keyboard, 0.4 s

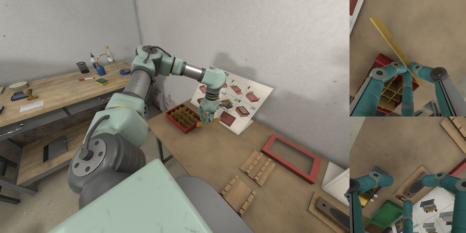R 467 370 26, 0 100 0, 67 0 75, 53, tips 0 -35 136, 30 18 136, -30 17 136. L 172 461 458, 0 100 -2, 26 -2 -97, 1, tips 0 10 147, 7 -4 147, -6 -4 148. Base. Head 52 43. Camera 1410, 0 69 73, 100 0 0

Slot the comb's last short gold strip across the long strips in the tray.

R> a1 L> a66 f17 w40 q17 x1
